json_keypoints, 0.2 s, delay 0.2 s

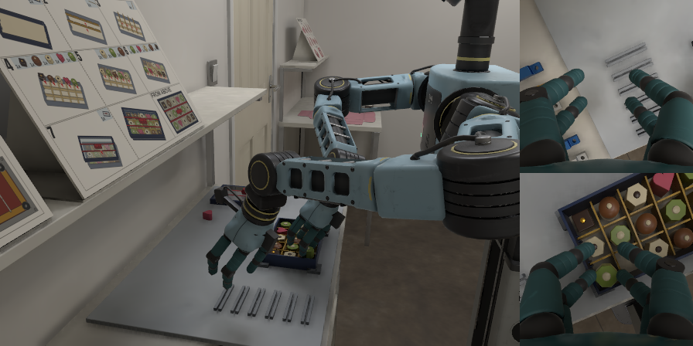R 370 72 885, 39 -17 -91, -40 -91 0, 24, tips 19 -20 131, 19 20 131, -19 20 131, -19 -20 131. L 461 312 943, 38 -18 -91, -42 -91 1, 48, tips 19 32 131, 19 -32 131, -19 -32 131, -19 32 131. Base. Camera 250 999 1364, 22 -92 -32, -97 -23 1
{"right": {"points": [322.9, 92.7, 993.3, 378.3, 92.0, 884.7, 360.7, 52.2, 884.7], "thumb": [18.6, -19.9, 130.8], "index": [18.6, 19.8, 131.1], "middle": [-18.6, 19.6, 131.2], "ring": [-18.6, -19.7, 131.2]}, "left": {"points": [415.5, 334.2, 1051.7, 447.0, 281.6, 943.1, 475.3, 343.0, 942.7], "thumb": [18.7, 32.1, 131.2], "index": [18.6, -31.7, 131.3], "middle": [-18.6, -31.5, 131.1], "ring": [-18.6, 31.6, 131.1]}, "base": [0.0, 0.0, 0.000]}

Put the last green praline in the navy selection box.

{"right": {"points": [323.9, 91.9, 1003.8, 385.0, 101.7, 895.7, 357.3, 40.2, 895.4], "thumb": [18.6, -31.9, 130.8], "index": [18.6, 32.0, 131.1], "middle": [-18.6, 30.1, 129.8], "ring": [-18.6, -30.3, 129.8]}, "left": {"points": [415.6, 333.9, 1051.8, 446.9, 281.2, 943.1, 475.5, 343.2, 942.7], "index": [18.6, -32.6, 131.1], "middle": [-18.6, -31.1, 130.5], "ring": [-18.6, 31.2, 130.5]}}
